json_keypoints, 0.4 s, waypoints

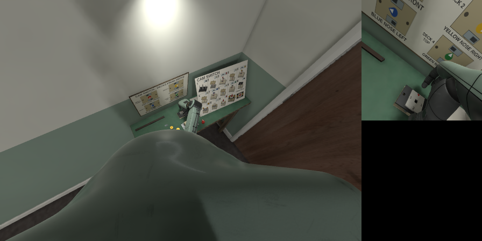R 628 -154 48, 0 0 -100, 95 30 0, 47, tips 20 11 149, 19 102 150, 8 53 85, -13 49 75. Camera 92 -14 965, 44 -10 -89, -22 -98 0
{"arm": {"points": [627.3, -153.9, 168.5, 595.6, -164.0, 48.3, 659.9, -143.8, 48.6], "thumb": [19.6, 10.9, 148.7], "index": [19.1, 101.8, 150.0], "middle": [8.3, 53.0, 84.9], "ring": [-13.2, 49.0, 75.4]}}

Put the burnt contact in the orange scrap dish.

{"arm": {"points": [627.1, -154.6, 179.5, 599.7, -163.3, 59.4, 655.4, -145.8, 59.6], "thumb": [19.5, 18.4, 148.7], "index": [19.1, 95.2, 150.0], "middle": [8.3, 52.5, 89.4], "ring": [-13.2, 48.4, 80.0]}}
